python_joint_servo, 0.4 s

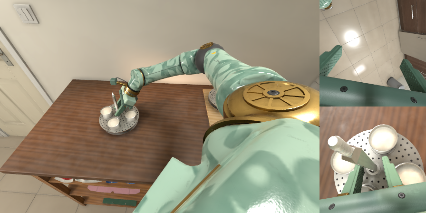R joints 74 59 -99 77 -69 40 -69, 540 -333 84, 37 50 -79, 80 -60 0, 36. L joints 134 24 -127 114 158 -113 108, 350 208 328, -19 48 -86, 4 88 48, 110. Torso joints 421. Base. Head -53 46. Camera 88 -65 610, 42 -56 -72, -80 -60 0
right.servo_j([1.284, 1.036, -1.725, 1.349, -1.197, 0.704, -1.207])
right.gripper.move(0.036)
left.servo_j([2.347, 0.412, -2.224, 1.997, 2.763, -1.973, 1.879])
left.gripper.move(0.110)
torso.move(0.421)
base.move(0.000, 0.000, 0.000)
head.move(-0.933, 0.798)

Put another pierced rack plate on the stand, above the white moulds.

right.servo_j([1.290, 1.113, -1.713, 1.387, -1.190, 0.733, -1.238])
